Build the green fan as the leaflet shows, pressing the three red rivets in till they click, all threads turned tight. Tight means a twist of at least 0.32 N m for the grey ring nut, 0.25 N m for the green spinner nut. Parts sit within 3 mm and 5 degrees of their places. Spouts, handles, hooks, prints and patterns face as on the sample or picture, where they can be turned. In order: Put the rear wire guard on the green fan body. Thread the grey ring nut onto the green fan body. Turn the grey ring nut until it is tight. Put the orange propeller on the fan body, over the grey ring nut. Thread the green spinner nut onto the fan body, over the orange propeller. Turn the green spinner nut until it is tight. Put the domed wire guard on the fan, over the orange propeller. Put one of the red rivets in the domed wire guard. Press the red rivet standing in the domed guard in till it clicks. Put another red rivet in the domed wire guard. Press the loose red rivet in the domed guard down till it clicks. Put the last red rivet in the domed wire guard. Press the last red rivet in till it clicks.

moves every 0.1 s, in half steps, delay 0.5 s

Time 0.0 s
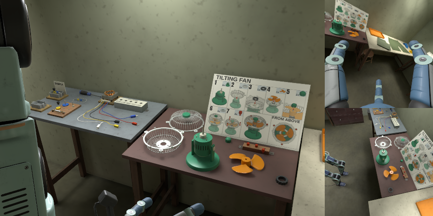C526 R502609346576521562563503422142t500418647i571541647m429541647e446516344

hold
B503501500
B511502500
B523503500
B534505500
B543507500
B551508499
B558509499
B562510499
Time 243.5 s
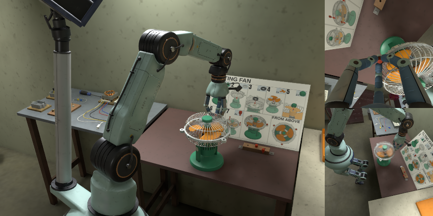C526 R552655537495600493454491412009t500489647i512506646m488507646e496561482

R501500503t500499500i501501500m499501500
R503500504t500496500i503501500m497502500
R503498504t500494500i504502500m496502500
R501494503t500492501i505503500m495503500
R499488502t500494500i503503500m497502500
R500476500t500497500i501502500m499501500
R500468500
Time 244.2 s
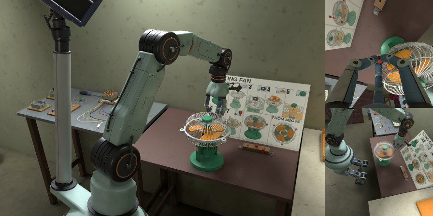C526 R552655537495600493454491412010t500490646i513506647m488506647e496561483

R500478500
R500492500
hold
hold
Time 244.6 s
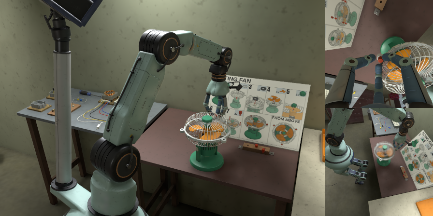C526 R552653538495600493454491412022t500482647i517509647m483509647e496562483

R505472498504494495500
R516446494511484487500
R534448490517460479500
R551468487518436471500
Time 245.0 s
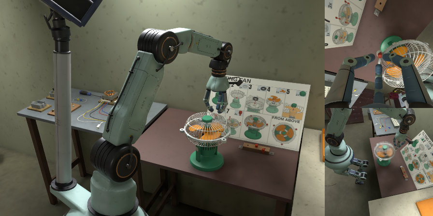C526 R552648538495600493454491412022t500481646i517510647m483509647e496561482

R559490489515424465500
R559508489510418461500
R556524490501416456500
R554538490493416454500
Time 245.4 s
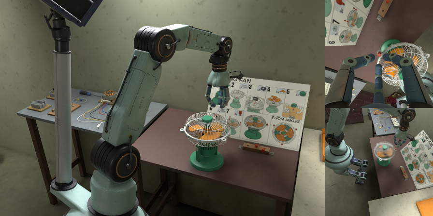C526 R555641537502600499463499407022t500481646i517510647m483509647e493558479

R551548491484416459500
R548554492477416464500
R543558494469418472500
R540562495463416480500
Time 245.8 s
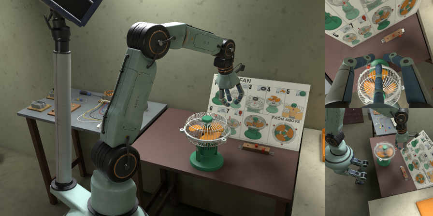C526 R569640535523596517523512403022t500481646i517510647m483509647e489554472

R539562497458416491500
R539562497456416499500
R537558498459418507500
R533558496462418515500
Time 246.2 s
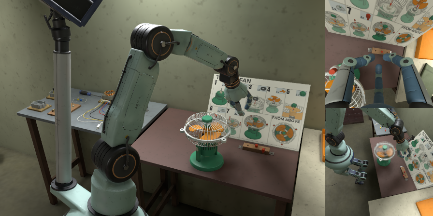C526 R580651534535590525576488437022t500481646i517510647m483509647e491554472

R532562498466420519500
R534562499472428522500
R530556499479448521500
R523546498488474516500
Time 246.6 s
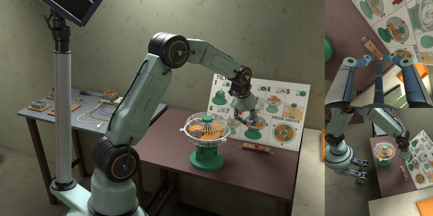C526 R588664533525595518597474501022t500481646i517510647m483509647e504563478

R512526499494490508500
R504508500
hold
hold
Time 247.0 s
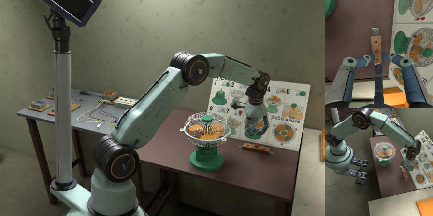C526 R594678532504600503582495558022t500481646i517510647m483509647e520581486

R498522495
R495542491
R499542493
R501532498
